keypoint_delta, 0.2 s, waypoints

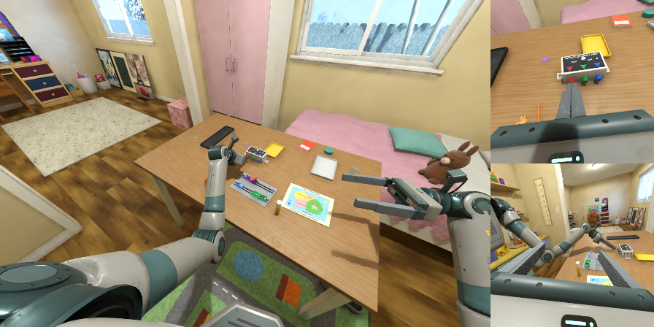R 314 378 307, -96 7 27, 28 28 92, 128. L -1 585 697, 42 63 66, 84 0 -54, 0. Base. Camera 616, 0 67 74, 100 0 0

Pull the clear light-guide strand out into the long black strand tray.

R500500500500500500500500500 L493500488504499497496499502
